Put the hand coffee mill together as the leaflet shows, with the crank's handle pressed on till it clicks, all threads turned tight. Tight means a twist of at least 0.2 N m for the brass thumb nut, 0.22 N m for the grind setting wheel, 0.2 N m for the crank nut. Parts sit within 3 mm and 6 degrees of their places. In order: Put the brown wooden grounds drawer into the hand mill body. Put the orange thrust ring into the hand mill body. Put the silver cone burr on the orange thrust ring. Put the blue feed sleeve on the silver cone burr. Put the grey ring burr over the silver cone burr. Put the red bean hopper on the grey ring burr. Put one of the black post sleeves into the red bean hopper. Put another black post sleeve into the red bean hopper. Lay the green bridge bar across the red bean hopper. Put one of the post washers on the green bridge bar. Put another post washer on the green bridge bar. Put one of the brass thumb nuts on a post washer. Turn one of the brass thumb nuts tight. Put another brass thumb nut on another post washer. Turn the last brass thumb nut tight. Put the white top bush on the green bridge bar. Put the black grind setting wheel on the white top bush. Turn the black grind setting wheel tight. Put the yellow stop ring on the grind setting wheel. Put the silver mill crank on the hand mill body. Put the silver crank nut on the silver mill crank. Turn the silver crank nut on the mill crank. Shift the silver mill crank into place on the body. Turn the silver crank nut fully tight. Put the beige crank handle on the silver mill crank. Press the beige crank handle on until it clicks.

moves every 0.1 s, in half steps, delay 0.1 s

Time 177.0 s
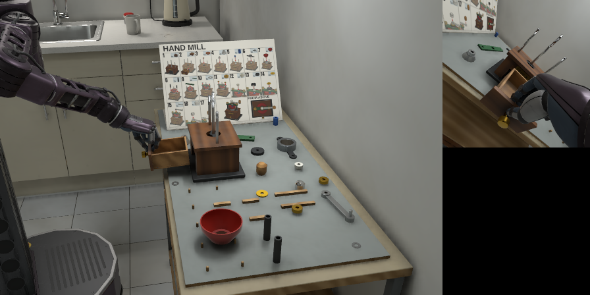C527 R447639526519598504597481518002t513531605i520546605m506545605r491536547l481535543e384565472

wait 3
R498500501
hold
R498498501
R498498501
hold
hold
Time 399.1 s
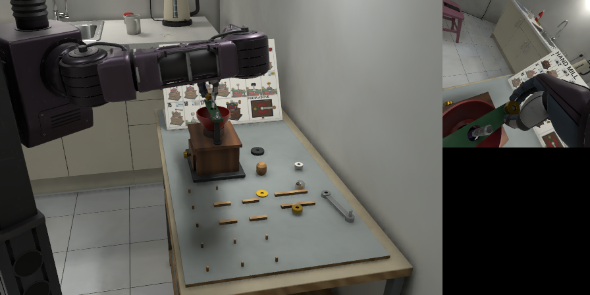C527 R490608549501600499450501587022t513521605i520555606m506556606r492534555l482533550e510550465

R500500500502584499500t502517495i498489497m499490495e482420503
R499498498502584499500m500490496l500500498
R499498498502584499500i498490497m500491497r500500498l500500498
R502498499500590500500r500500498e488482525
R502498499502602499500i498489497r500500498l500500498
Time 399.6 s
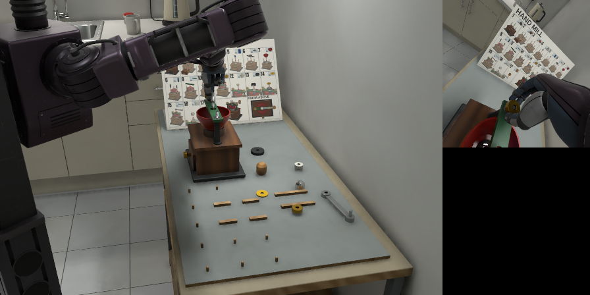C527 R490608549500600499518501598019t513523604i520554606m505556605r492534552l482533547e507538468

R502498499502616499500
R499498498500626497500m500492497r500500498l500501498e463484587
R499498498499626498500e435452603
R500498497499624498500t500516495r500500498l500501498e412434608
R499496496500612497500e409442593
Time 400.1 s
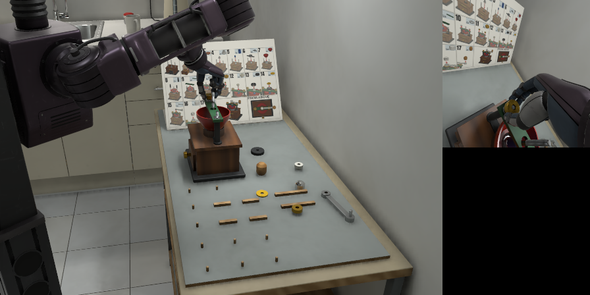C527 R490608549499600500586501551019t514522604i520554606m505555605r492534549l482534545e500535483

R499496496500572497500
R499496496500530500500t500517495m500494498r499501499l500501499e473486524
hold
R499496496500500500500
R498498497500500500500
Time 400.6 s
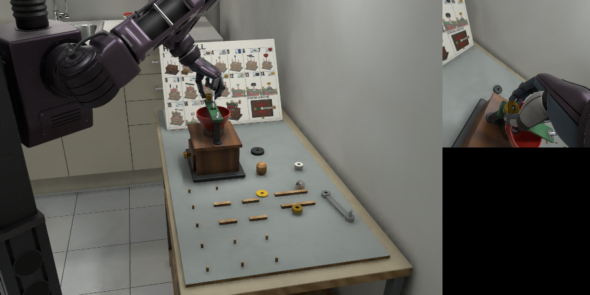C527 R490608549500600500600500501020t513522604i520553606m506555605r491535547l482535543e487527495

Rr500501499
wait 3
R498498497500500500500t500510498i499494499m500496499
R499498498500496500500t500501500i500499500m500499500
R499498498500456500500t500498500i500502500m500502500
R499500498500412500500t500496500i500504500m500504500
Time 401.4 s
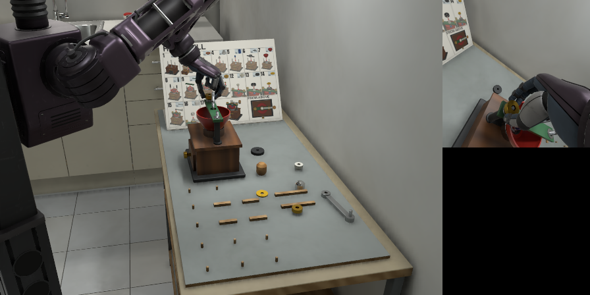C527 R490608549500600500600500508022t513520605i521554606m506556606r491536547l482535543e488527494

R496500498501382502500t500495499i500509499m500507499r500500501l500500501e566512413
R497500500500374503500t499495499i499507499r500497503l500499503e578538399
R496500501500372503500t499499500m499503500r500499505l501498505e577552393
R497498502501374502500i500501500l500499503
R496498501503390500500r500500502l501498503
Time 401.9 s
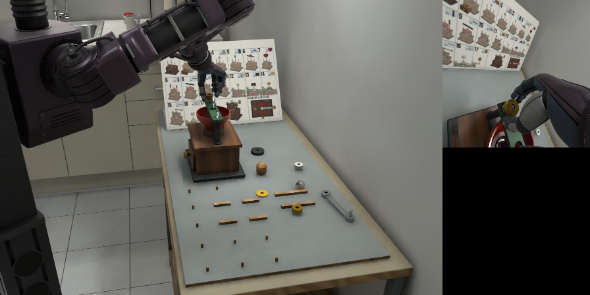C527 R490608549499600498556502583034t513515604i520562605m505562605r492534551l482534546e501532477

R496498501503408500500t500501500i500499500r500500503l501499503
R494498502503420500500e510508476
R497498502501426502500t500501500r500500503e520540479
R497498502501424502500l500500501e531578474
R497498500501424502500e531602481
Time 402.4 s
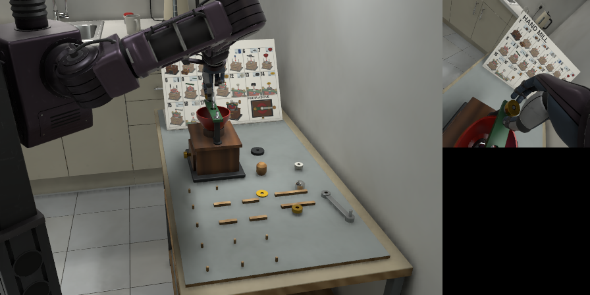C527 R490608549500600499487501599033t512517604i520562605m505562606r492534555l483533550e506536467

R497498500503418500500t500505500i500495500m500494500
R496500501502404499500
R493500500502404499500t500505500i500495500m500494500
R493498500501434502500t500504500i500495500m500494500
R496498501500482500500t500499500i500495500m500494500
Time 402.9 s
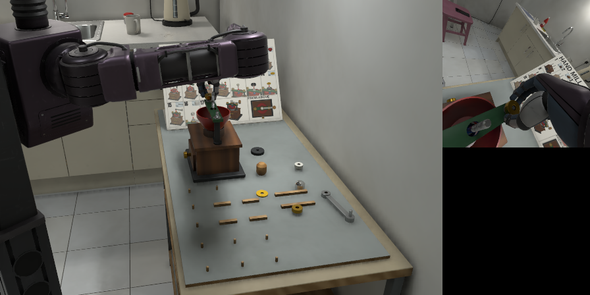C527 R490608549500600500426500567023t513520605i520556605m505556606r492534555l482533550e510556469

R497500500499544498500i500495500m500499500
R500500500499588496500t500507498i500499499m500497498e506452457
R500500497500600497500t501514497i499497499m500495497r500500498l500500498e500426461
R502498499502592499500t502519495i499494498m500490496
R499500498500586500500i498492498m500489496r500500497l501500498e489440495
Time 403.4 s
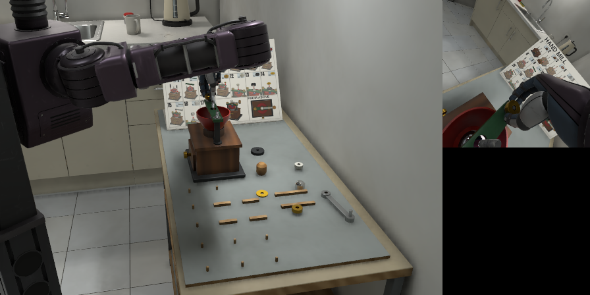C527 R490608549501600499463501593020t513522604i520555605m505556606r492534554l482533549e510550465

R497500500500588500500i498491497l501500498e497484500
R500500500502592499500t500513497i499492498m499490496r500500498
R500498500502600499500t501515495i499491497m499488495r500500498l500500498
R500498500502610499500r500500498l500500498
R499498498502622499500r500500498e472486578
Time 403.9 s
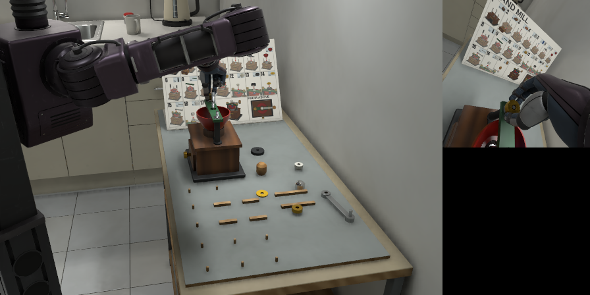C527 R490608549500600499537501593020t513523604i521554605m505556606r492534551l482533546e509544467

R499498498499626498500m500489496r500500498l500501498e450448596
R498498497499626498500e420414612
R498498497499624498500t500511497i499495498m500492497r500501498e402412612
R499496496500602497500i499495499l500501499e410432587
R498496497500560497500t500512497
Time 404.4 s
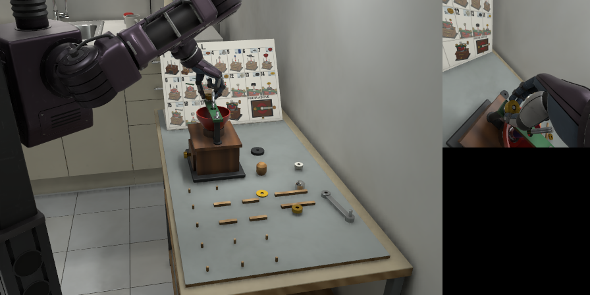C527 R490608549499600500598501518020t514522604i521554605m506555606r492534548l482534544e495532489

Rt500514497i498494499m499491497r500501499l500501499
Rt500512497m499492497
Rt500514497i498493498m499491497
R498498497500500500500t500516495m500491496r499501500
hold
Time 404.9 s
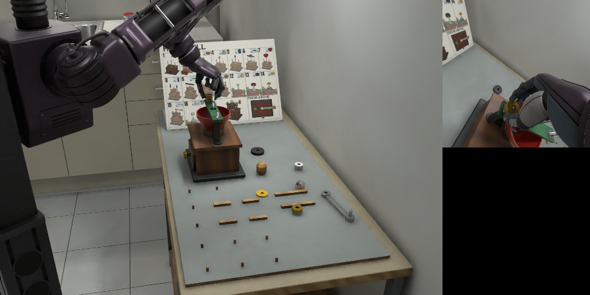C527 R490608549500600500600500501020t514522605i520554605m505554606r492535547l482535543e488528495

hold
hold
R499498498500500500500t500514497m499492497e497498502
R499498498500496500500t500507499i500497499m500496499e494490499
R499498498500456500500t500499500i500501500m500501500e510484476
R499498498500412503500t500498500i500503500m500503500e541492440
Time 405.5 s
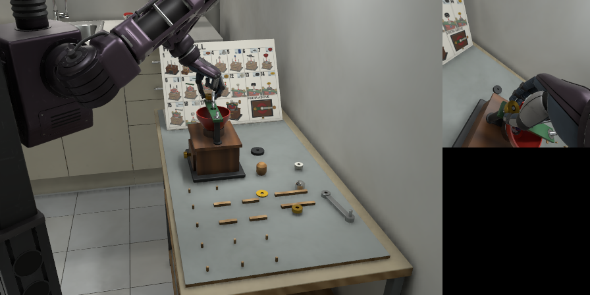C527 R490608549500600500600500502021t514521605i520554605m506555606r491536547l482535543e487528496

R496498498500382503500t500496500i500505500m500505500e572520411
R497500500501372502500t498495500i500507500m500507500r500499502l500499502e585546395
R496500501501370502500t498497500i500505500r500499503l500499503
R496500501501372502500t499500500r501497504l501498503e559546403
R494498502503388500500t499501500m500500499r500499505l501499504
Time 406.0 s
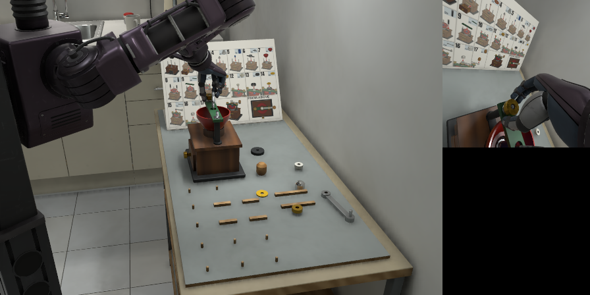C527 R490608549499600498548502588034t513516605i520562605m506562606r491534550l482534546e503533473

R496498501503406500500
R497498502503418500500r500501503l500500503
R497498502503422500500r500500502e515532480
R495496503503424500500e527576476
R496498501501422502500e529602482
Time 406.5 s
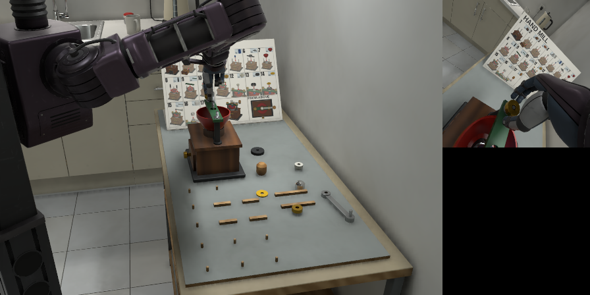C527 R490608549500600500486501599032t513517605i520562605m506561605r492534555l482533549e506537467

R497498500500416500500t500506500i500494500m500496500e519600499
R497500500500402500500
R494498499501406502500t500506500i500494500m500496501
R493498500501436502500t500501500i500494500m500496501
R496498501502486499500i500494500m500495500
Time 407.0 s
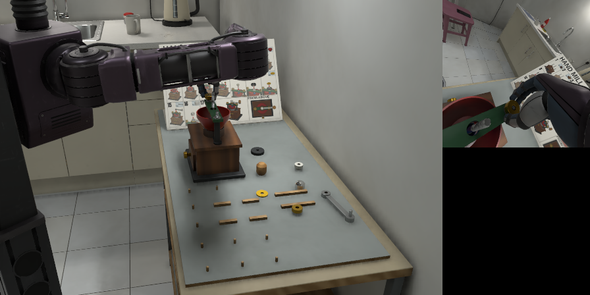C527 R490608549499600499425500566023t513521605i520556606m506557606r491534555l482533550e510557469

R498500501500550497500m500494499e506474474
R500500500500592497500t500507498i500498499m500498499e506444457
R499500498500600500500t500514497i499495498m499496498r500500499l501500499e499424464
R499500498500590500500t501519495i498492497m499493497r500500497l501500498
R500500500500582500500t502518495i498491497m499491497e481418504
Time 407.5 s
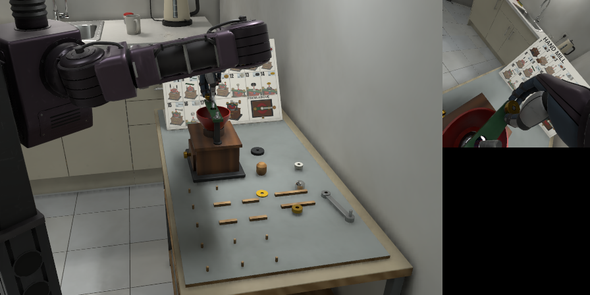C527 R490608549500600500465500594020t512522605i521554606m505555606r492534555l482533549e510550465

R500500500500580500500i498490497m500491496l501500498
R500500500500582500500r500500498l500500498
R500500500500584500500r500500498
R500498500500600497500r500500498l500500498
R500498500500616497500e478496566
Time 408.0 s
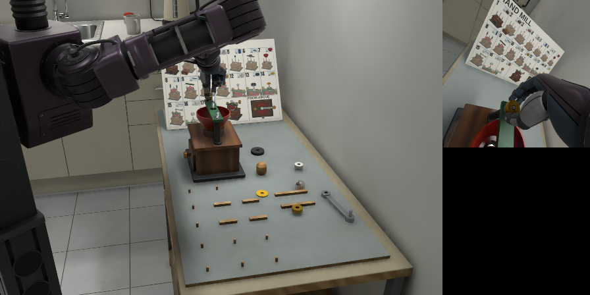C527 R490608549499600499531501595019t513523605i521554606m505555605r492533551l482533546e506538468

R500498500502624499500t502516495r500500498l500501498e463486587
R499498498502624499500e439460598
R499498498499624498500e417442604
R499498498499616498500r500501499l500501499e408442598
R498496497500576497500
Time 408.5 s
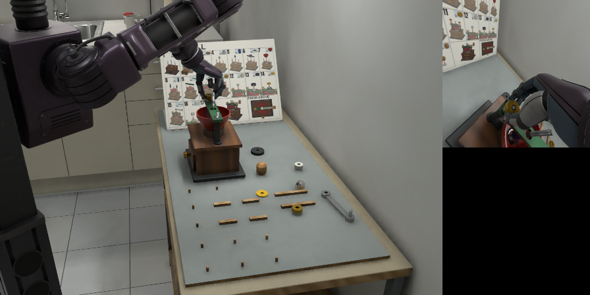C527 R490608549499600500597501525019t514522605i521554606m506554605r492533549l482534544e495532487

R498496497500534497500e469484526
hold
Rt501517495m499493498r500501499
hold
R499498498500500500500t500509498i499495499m500496499
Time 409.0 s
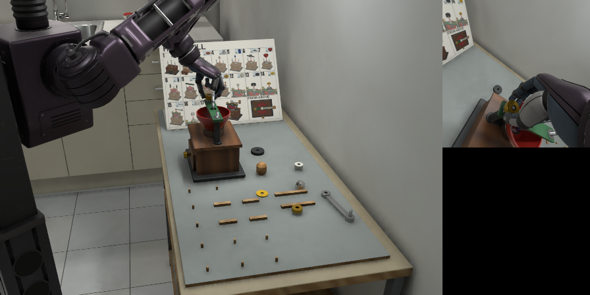C527 R490608549500600500600500501019t514522605i521554606m505554605r492535548l482535543e487527495

R499498498500504500500t500499500i500499500m501500500r500499501
R499498498500480500500t500498500i500502500m501502500
R499500498501434502500t500496500i500504500m500504500
R497500500500392503500t500495499i500509499m500507499r500500502l500500501
R497500500500376503500t499496500i499507500r500500503l500499503e575526404
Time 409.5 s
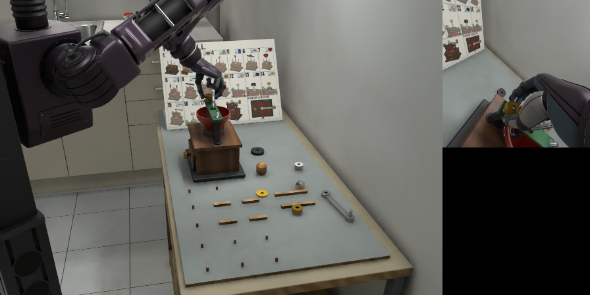C527 R490608549500600500597500526026t514518605i521557606m506557606r492534548l482535543e489527493

R496500501500374500500t499499500i499504500m500503500r500499503l500499502e577542398
R497500500501374502500t499501500r500500505l501499504e568552399
R496498501503382500500i500499500
R496498501501402502500l501499503
R497498502501418502500l500499502
